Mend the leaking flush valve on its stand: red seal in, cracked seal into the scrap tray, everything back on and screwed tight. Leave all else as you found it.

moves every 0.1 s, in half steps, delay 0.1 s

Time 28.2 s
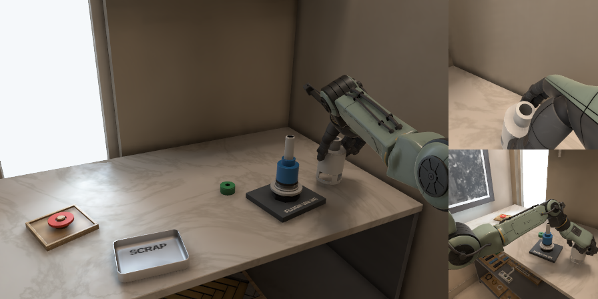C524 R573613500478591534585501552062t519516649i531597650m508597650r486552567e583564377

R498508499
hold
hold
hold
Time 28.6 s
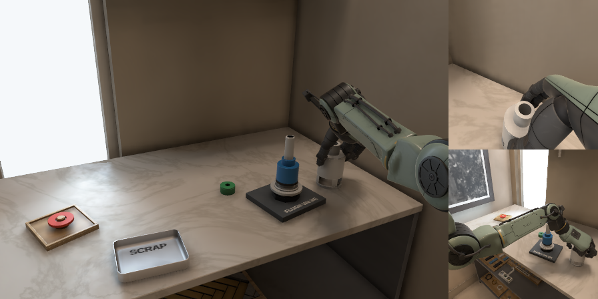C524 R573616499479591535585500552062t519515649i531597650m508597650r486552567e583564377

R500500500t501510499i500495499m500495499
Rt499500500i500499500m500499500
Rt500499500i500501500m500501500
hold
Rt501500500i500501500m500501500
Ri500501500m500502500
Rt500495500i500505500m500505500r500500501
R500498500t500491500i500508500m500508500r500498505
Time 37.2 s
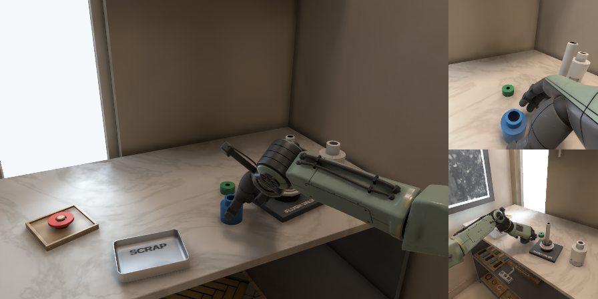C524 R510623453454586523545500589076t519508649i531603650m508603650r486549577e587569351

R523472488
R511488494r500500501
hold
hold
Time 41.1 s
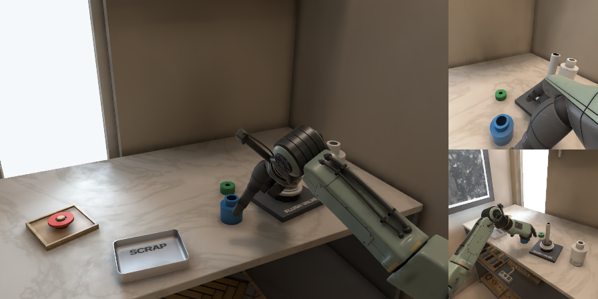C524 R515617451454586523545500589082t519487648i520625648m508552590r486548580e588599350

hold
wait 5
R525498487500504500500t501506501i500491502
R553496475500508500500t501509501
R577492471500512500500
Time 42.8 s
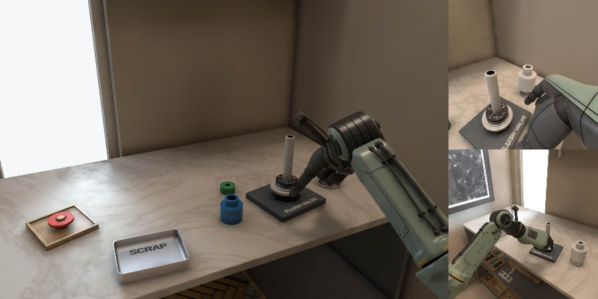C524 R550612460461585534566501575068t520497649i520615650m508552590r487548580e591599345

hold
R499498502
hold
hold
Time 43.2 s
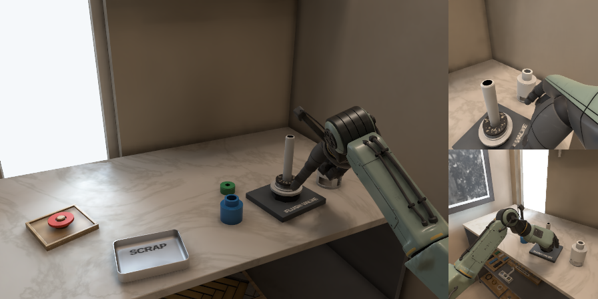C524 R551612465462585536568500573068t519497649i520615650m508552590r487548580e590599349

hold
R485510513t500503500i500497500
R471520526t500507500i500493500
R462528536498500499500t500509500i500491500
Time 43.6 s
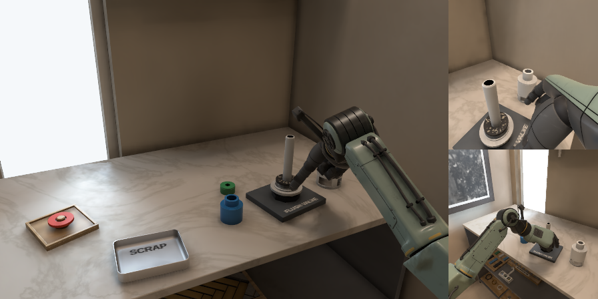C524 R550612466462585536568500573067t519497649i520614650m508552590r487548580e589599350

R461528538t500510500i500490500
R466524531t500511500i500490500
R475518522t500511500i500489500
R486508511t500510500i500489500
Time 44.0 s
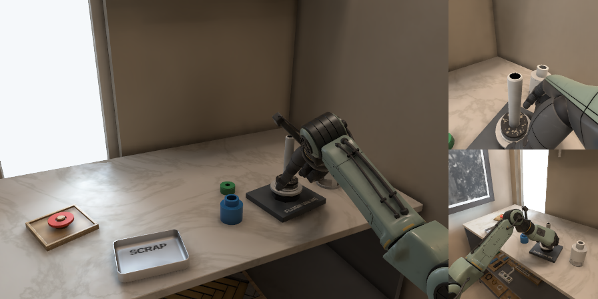C524 R542618474462586535568500573048t520510649i520602650m508552590r487548580e585599357

R497502503t500509500i500489500
Rt500509500i500495500
Rt500498500i500499500
Rt500502499i500495499m500500499r500500499
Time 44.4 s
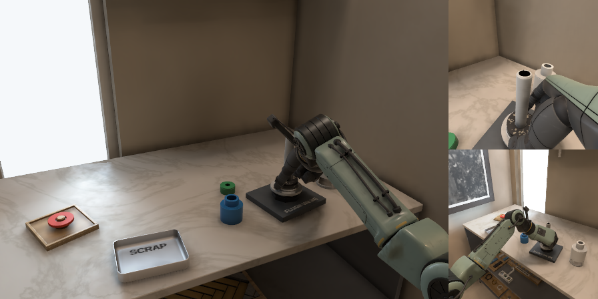C524 R540620475462586535568500573033t519520649i520591650m508552590r487548580e584598359

Rt501506499i501489499m500499496r500500496
Rt501512498i501487498
Rm500500496r500500496
R500496500t500514499i501486498m500500496r500500497
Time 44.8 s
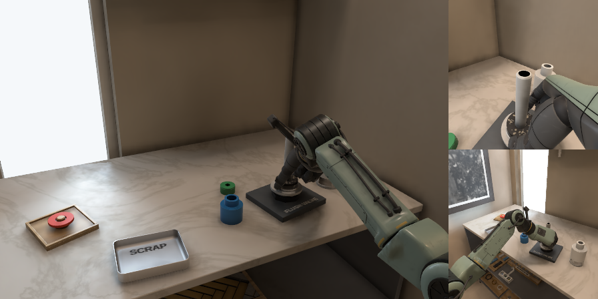C524 R540620475462586535568500573032t520520649i520589650m508552587r487549577e584598359

R500472500m500500496r500500497
R500444500m500500496r500500497
R500422500t501513498m500500496r500501497
R500412500
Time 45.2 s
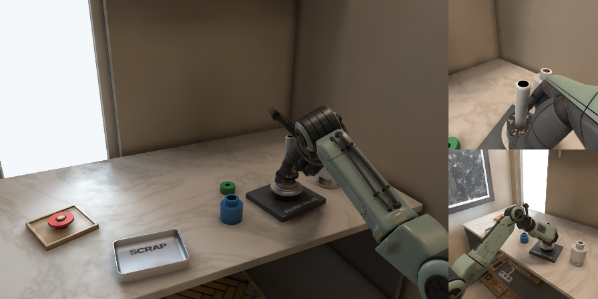C524 R540613475462586535568500573031t519520649i519589650m508552582r487549573e583598360

R500408500m500500497r500501497
R498408499
R495416498m500501498r500501497
R488428492
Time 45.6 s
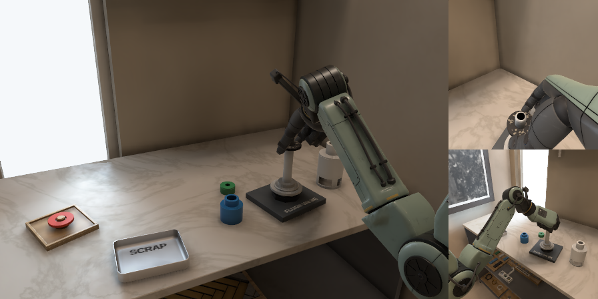C524 R540593475462586535568500573031t519520649i519589650m508552578r487550569e578596369

R467454476m500502498r500502499
R445478460
R432474450498496499500
R430458447497490497500
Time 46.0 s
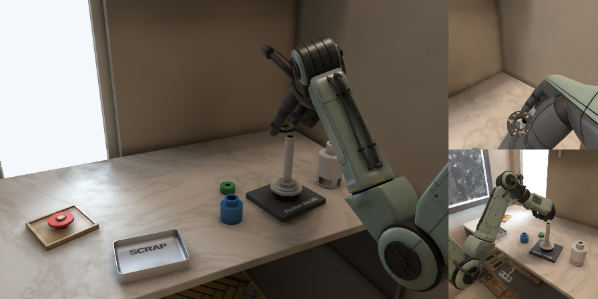C524 R533582470462586535568500573032t519520649i519589650m508554576r487552568e572594373

R426452445496484494500
R424458444494482493500
R422482439494482495500
R421512436494482495500
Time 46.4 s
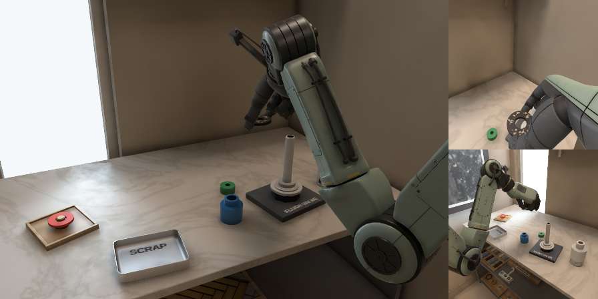C524 R517573457463588530561499579032t519520649i519589650m508554575r487552568e562591375

R425538438495486496500
R430554440497488497500
R436566443496490498500
R439570446498492499500
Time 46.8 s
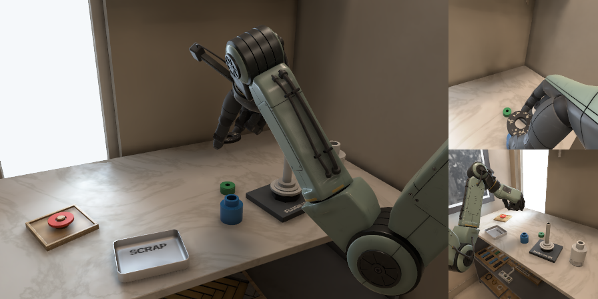C524 R500580443463590523552499585032t519520649i519589650m508554575r487552568e559592368

R442574448498492499500
R442576448498492499500
R441576450498492499500
R441576450496492498500
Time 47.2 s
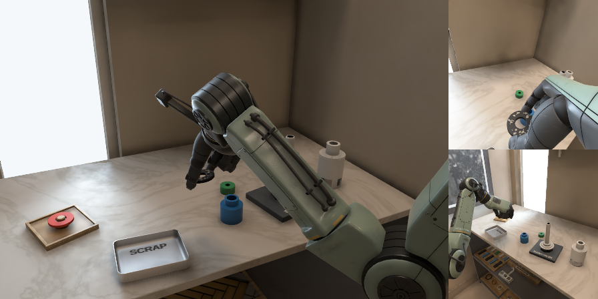C524 R487596431464591520547499588032t519520649i519589650m508554575r487552568e562594360

R444576449496494498500
R445574451498494499500
R454560460498494499500
R467544470
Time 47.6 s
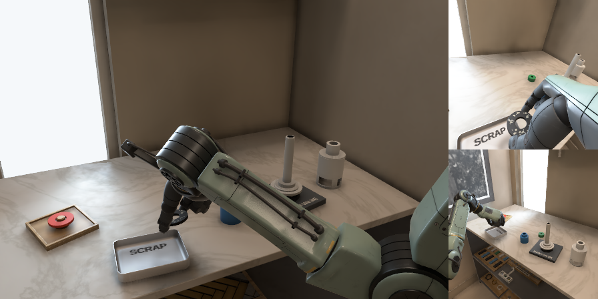C524 R474613420464592517543500590032t519520649i519589650m508554575r487552568e561594356

R483522484
hold
hold
R502500501500498500500
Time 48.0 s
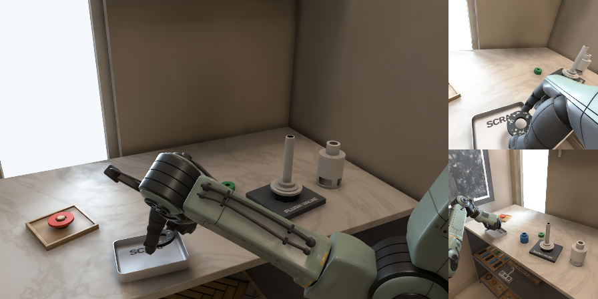C524 R469619415464592516542500591032t519520649i519589650m508554575r487552568e560594355

hold
R497502501
R486514507
R472528514
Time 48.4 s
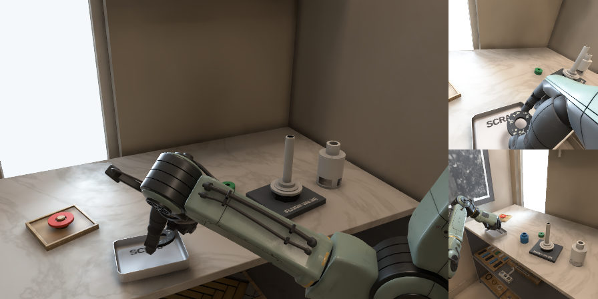C524 R469620415464592516541500591032t519520649i519589650m508554575r487552568e560594355

R470534513
R478534510
R489532506
R497528501
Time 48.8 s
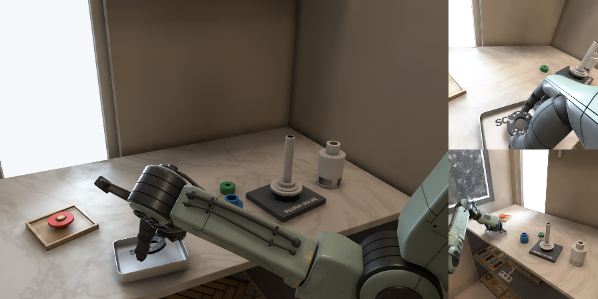C524 R464627418465592516541500591032t519520649i519589650m508554575r487552568e556593356

R500516500
Rt500513498
hold
hold
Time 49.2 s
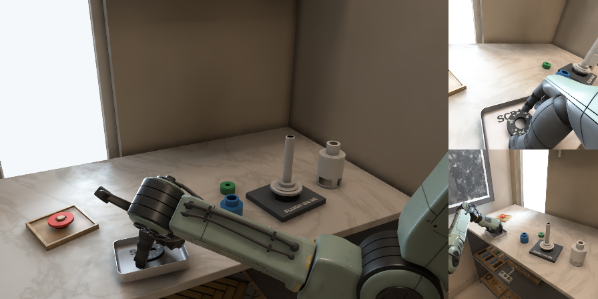C524 R463631418464592516541500591032t519520649i519589650m508554575r487552568e557593356

R500498500t500506499i501493499
Rt501500500i500499500
R500498500t501500500i500501500
Rt501500500i500501500
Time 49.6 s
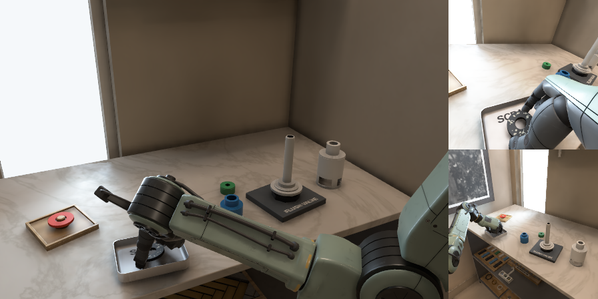C524 R463630418464592516541500591034t519519649i519590650m508554575r487552568e557593356

Rt500499500i500501500
Ri500501500
Rt500495500i500505500m500500501r500500501
R500498500i500506500m500499506r500498505
R500484500t501498500i501504500m500499507r500497508
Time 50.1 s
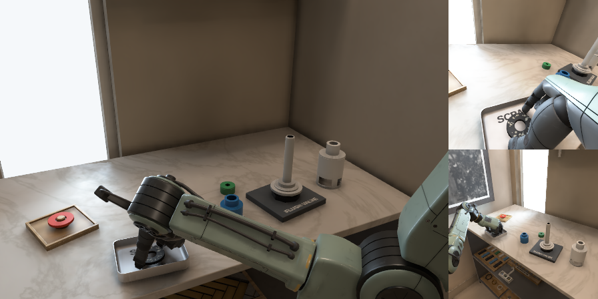C524 R463630418464592516541500591037t519517649i519593650m508554576r487552568e557593356

R500468500t501501500m500500507r500497508
R500458500m500500507r500499506
R500456500t500501500i500499500m500499506r500500504
R500472500m500499505
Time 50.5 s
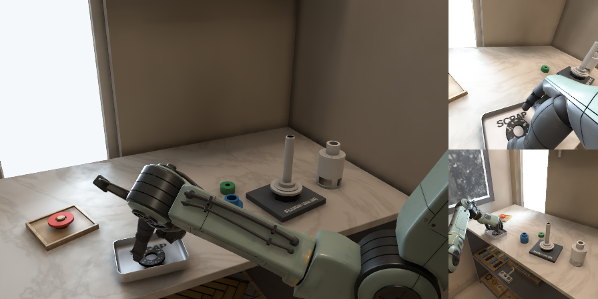C524 R463624418464592516541500591040t520515649i520597650m508553585r487548577e556593357

R500490500
hold
hold
R482500512499494502500t500498500i500502500
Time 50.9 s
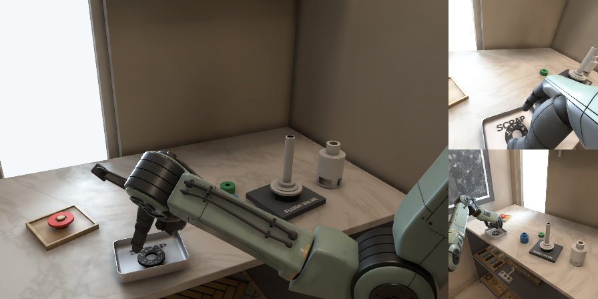C524 R463621418464592516541500591039t520516649i520596650m508552590r487549579e555592357

R461498524500490504500t500495500i500506500
R441496535501486507500t500492500i500509500
R428494544502484510500t500490500i500510499
R422494548503482512500t500489500i500510499
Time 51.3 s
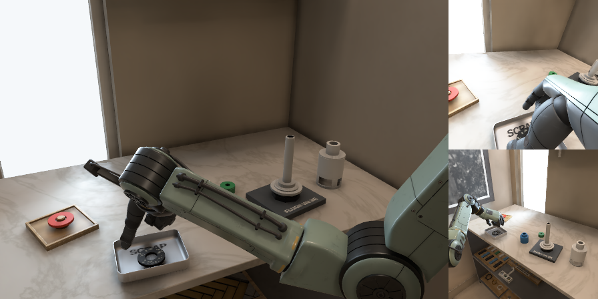C524 R455620423461591514534501594047t520511649i520602650m508552590r487549579e550590360

R422492548503482512500t500489500i500511500
R422492548503482512500t500492500
R422494548503480512500
R422494548503480512500
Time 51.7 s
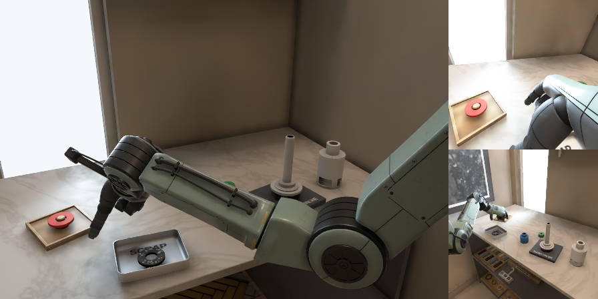C524 R437619433452587509521501598067t519498649i519616650m508552590r487549579e541584366

R426492548504482511500
R440494537502486510500
R457496527501490507500
R478496514
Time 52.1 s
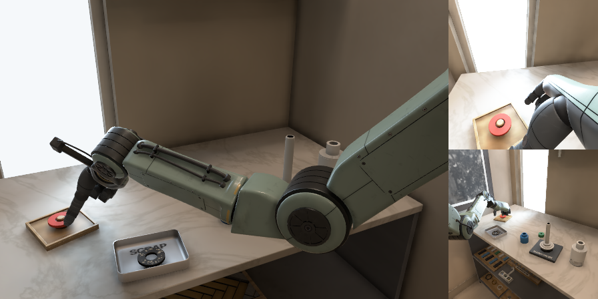C524 R421618443445584504508501600069t519496649i520616650m508552590r487549579e532576374

R494496504501498503500
hold
hold
R488516503t500502500i500499500
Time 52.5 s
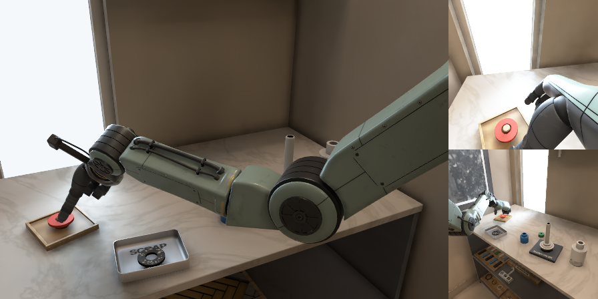C524 R418617444444582503505500600069t519496649i520616650m508552590r487549579e530574375

R472530503t500505500i500496500
R466536502t500508500i500492500
R463536503502502501500t500510500i500490500
R472536503t500511500i500490500
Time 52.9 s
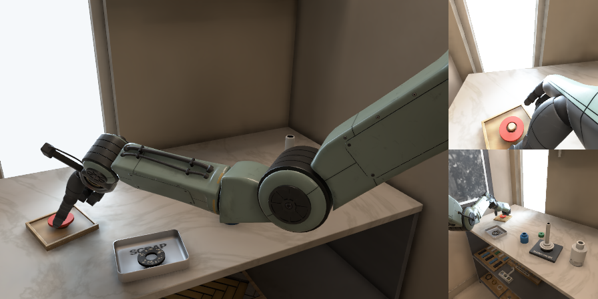C524 R413623445443582503505500600061t520501649i520611650m508552590r487549579e525569377

R482532501t500511500i500490500
R491522500t500510500i500490500
Rt500510500i500489500
R501502498t500510500i500489500
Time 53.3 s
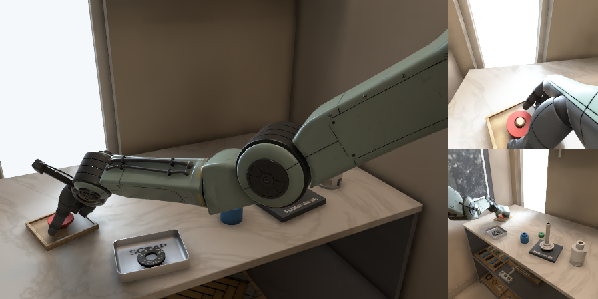C524 R408629445443582504506500600041t520515649i520598650m508552590r487549579e518562379

Rt500508500i500495500
Rt500499499i500497499
Rt500504499i501492499m500500498r500500498
Rt500509499i501487498m500499496r500500496
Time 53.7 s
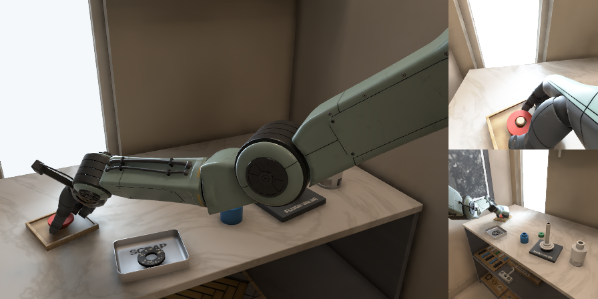C524 R408630445443582504506500600033t520520649i519592650m508552590r487549579e518562379

Rt501512498i501488498
Rt501514498i501487498m500500496r500500497
Rt501514498m500500496r500500497
Rm500500496r500500497
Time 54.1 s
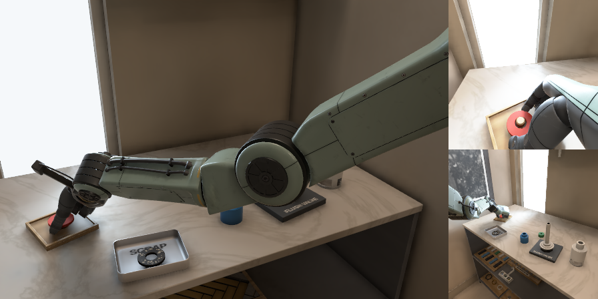C524 R408630445443582504506500600031t519520648i519589650m508552585r487549575e518562379

R500482500i502487498m500500496r500501497
R502456501m500500496r500501497
R511442505
R526440511500502500500m500501497r500501497
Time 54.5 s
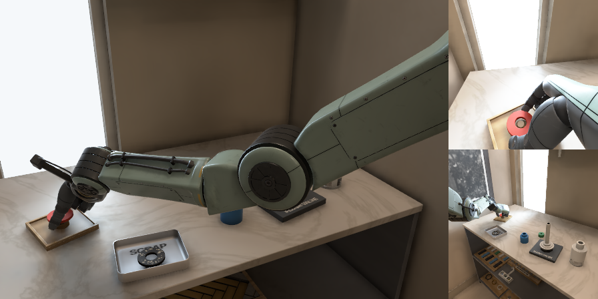C524 R409625445443582504506500600031t519520648i520589650m508552580r487550571e520564378

R539444515498504499500
R556450521500506500500
R569452526500508500500m500501498r500501499
R580452531500508500500
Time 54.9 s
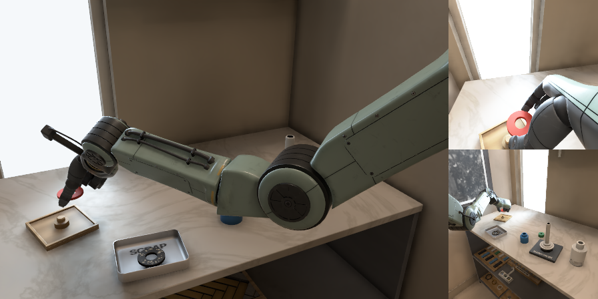C524 R417613449443582505509500600032t519520648i520589650m508553577r487551568e528572377

R584448533500508500500
R587448535500510500500
R587446536500510500500
R587446535498508499500
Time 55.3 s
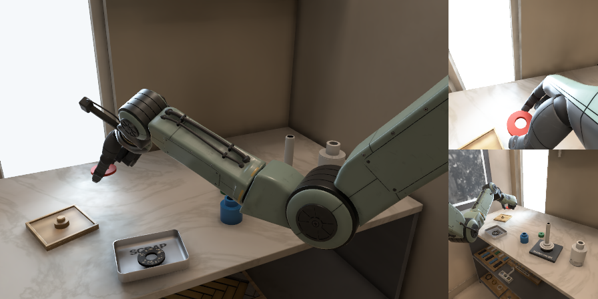C524 R436601456444582509516500599032t519520648i520589650m508554575r487552568e538579378

R587446535498510499500
R590450534500510500500
R591454532501510498500
R594458529501512498500
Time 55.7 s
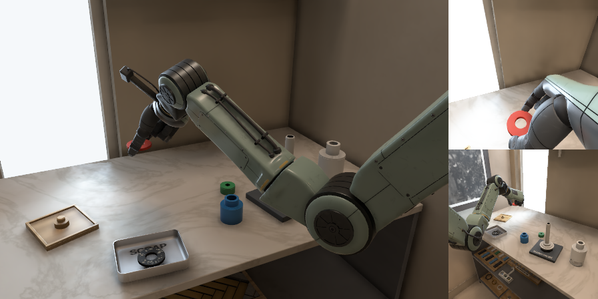C524 R455589463444582513523500597032t519520648i520589650m508554575r487552568e546583380

R598464526498514499500
R601472523498514499500
R605480520501514498500
R607488515501516498500
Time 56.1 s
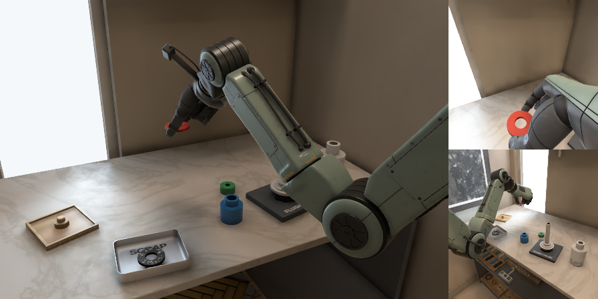C524 R477581469446582518532500595032t519520648i520589650m508554575r487552568e554586381

R607496510498516499500
R608502509498516499500
R608510504501518498500
R605518501501520498500
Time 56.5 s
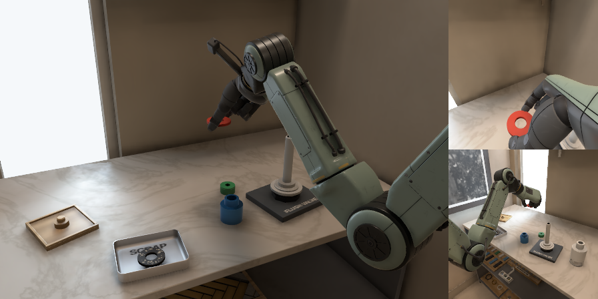C524 R501579472448582524542501591032t519520648i520589650m508554575r487552568e564590379

R598520500500520500500
R586520503498514499500
R572518506499508497500
R566516510
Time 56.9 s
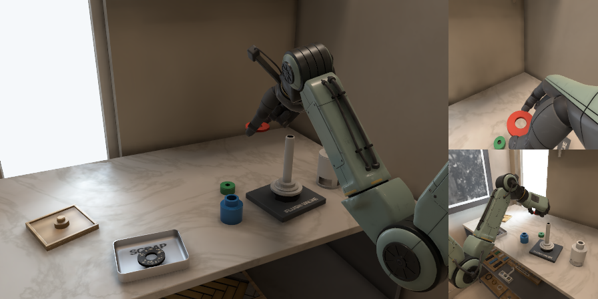C524 R522583472451582530553501585032t519520648i520589650m508554575r487552568e573594373

R563516511
R559514511
R552510512
R532508506
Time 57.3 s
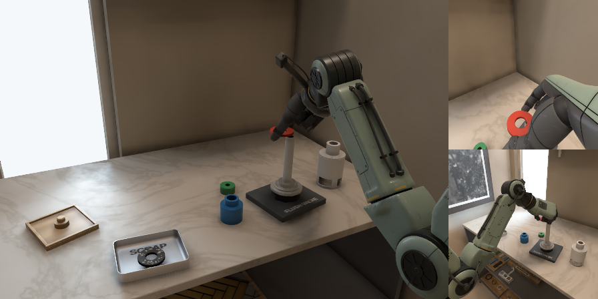C524 R536587474452582531554500584032t519520648i520589650m508554575r487552568e580596369

hold
R500500500
hold
hold
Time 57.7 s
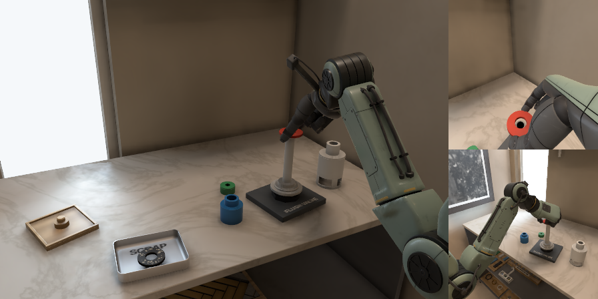C524 R540588475453582531555500584032t519520648i520589650m508554575r487552568e581596368

R501506503
R500514504
R498524504
R500532500
